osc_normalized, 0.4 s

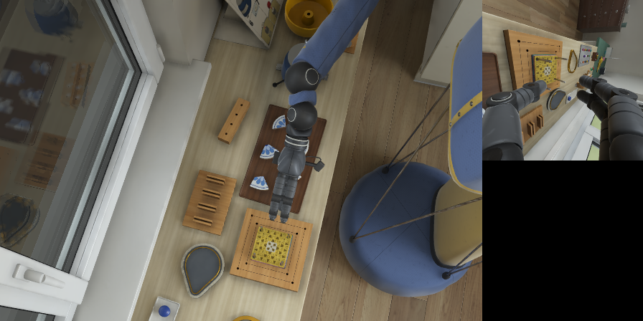R 522 206 160, 9 82 -57, 6 56 82, 58, tips 0 -41 177, 15 39 178, -15 39 178. Camera 506 577 1625, 9 -32 -94, -99 -15 -5

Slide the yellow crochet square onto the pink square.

[-0.003, -0.025, 0.128, 0.000, 0.000, 0.000, 0.16, 0.000, 0.000, 0.000, 0.000, 0.000, 0.000, 0.000, 0.000, 0.000]
